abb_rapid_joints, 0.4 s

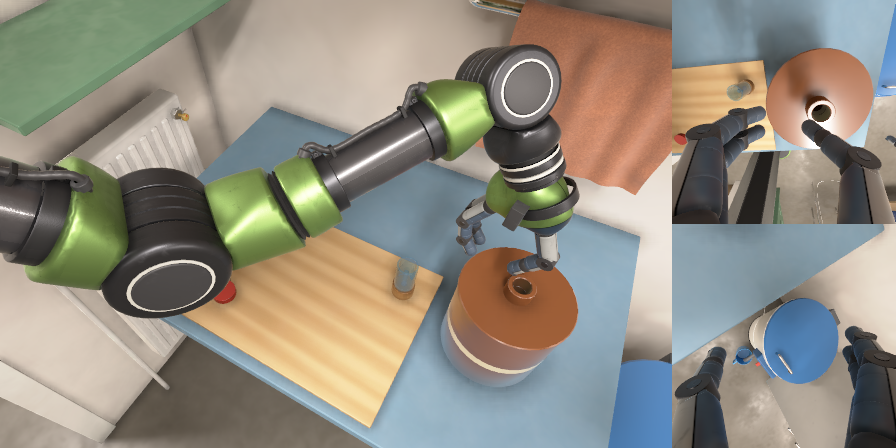R joints 17 34 50 11 -103 -17, 667 -324 98, 42 25 -87, 91 -13 40, 126, tips 0 -75 146, 12 74 147, -12 74 147. L joints -17 33 74 33 -88 120, 649 -4 230, 0 5 -100, 17 -98 -5, 39, tips 0 28 145, 12 -28 146, -12 -28 147. Torso joints 786. Camera 294 -114 696, 38 48 -79, 77 -64 -2
T_ROB_R: MoveAbsJ [16.8,34.1,49.7,11.1,-102.8,-17.5], vmax, fine, tool0;
T_ROB_R: g_MoveTo 126.1;
T_ROB_R: Set_thumb [0.0,-74.9,145.6];
T_ROB_R: Set_index [11.5,73.7,146.7];
T_ROB_R: Set_middle [-11.5,73.7,146.7];
T_ROB_L: MoveAbsJ [-16.6,33.2,73.6,32.7,-87.9,120.5], vmax, fine, tool0;
T_ROB_L: g_MoveTo 39.3;
T_ROB_L: Set_thumb [0.0,28.3,145.1];
T_ROB_L: Set_index [11.5,-27.9,146.3];
T_ROB_L: Set_middle [-11.5,-28.1,146.5];
Set_torso [785.9];

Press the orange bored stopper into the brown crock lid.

T_ROB_R: MoveAbsJ [16.8,34.1,49.6,11.1,-102.8,-17.5], vmax, fine, tool0;
T_ROB_R: Set_thumb [0.0,-74.8,145.6];
T_ROB_R: Set_index [11.5,73.6,146.8];
T_ROB_R: Set_middle [-11.5,73.6,146.8];
T_ROB_L: MoveAbsJ [-5.7,24.6,85.2,35.8,-96.5,113.7], vmax, fine, tool0;
T_ROB_L: g_MoveTo 39.8;
T_ROB_L: Set_thumb [0.0,29.3,145.1];
T_ROB_L: Set_index [11.5,-27.6,146.5];
T_ROB_L: Set_middle [-11.5,-28.4,147.3];
